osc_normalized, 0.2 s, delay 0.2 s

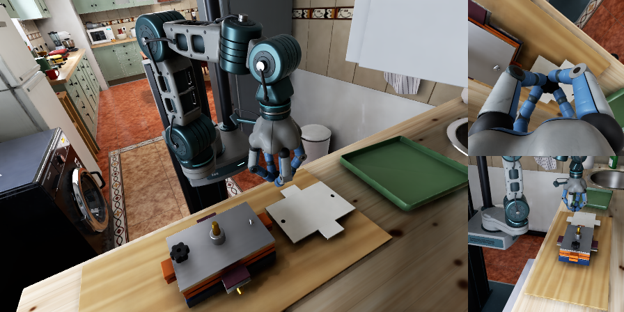R 464 51 130, 1 -1 -100, 24 97 0, 24, tips 0 -11 152, 19 0 155, 0 32 159, -19 0 155. Base. Camera 798 -184 484, -76 31 -58, 45 89 -11

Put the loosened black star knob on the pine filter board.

[-0.138, 0.276, -0.004, -0.002, 0.009, -0.672, 0.89, 0.000, -0.008, 0.005, 0.000, 0.006, 0.000, 0.000, -0.007, -0.006, 0.000, 0.006, 0.000, 0.000, 0.000, 0.000]
